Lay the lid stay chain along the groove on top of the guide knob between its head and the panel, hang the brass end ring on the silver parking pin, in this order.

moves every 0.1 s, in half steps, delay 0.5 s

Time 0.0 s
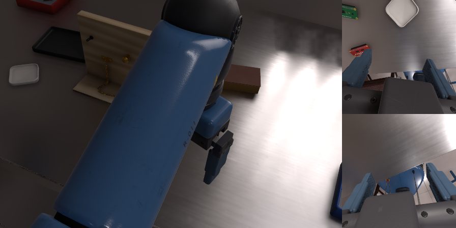C547 R511601323500600500578500437094e479558251 L411601382500600500578500437094e387566309

hold
B502500504
B508501515
B516503528
B522505539
R500504508 L500506508 B525505544
B525505544
B521504539
B515503528
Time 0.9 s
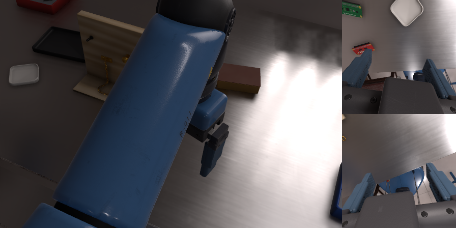C547 R509601328500600500580500440094e480559254 L407600383500600501580500440094e386566310

B507501514
hold
hold
hold
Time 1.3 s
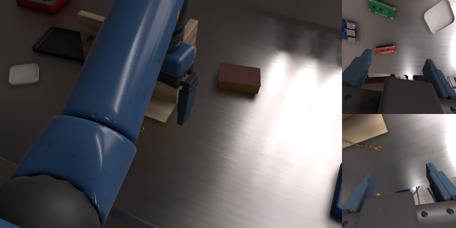C547 R499602352500600500587500451094e479558273 L390602394500600500587500450094e379566317

hold
hold
hold
hold
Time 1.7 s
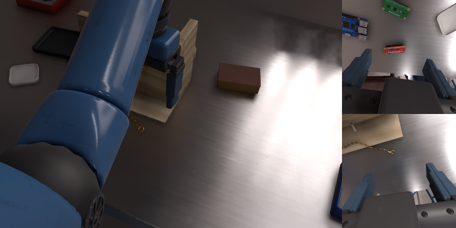C547 R495601357500600500589500454094e479558281 L385601395500600500589500454094e376566319

hold
R498502498500494500460
R498508502500488500460
R497514505500480500460
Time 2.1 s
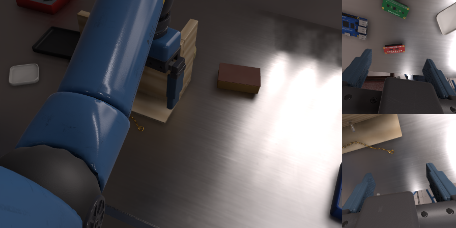C547 R495601357500600500589500454094e479558280 L385601395500600500589500454094e377566319

R496518507500470500500
R494522507500464500460
R493524505500464500460
R493522505502464500500
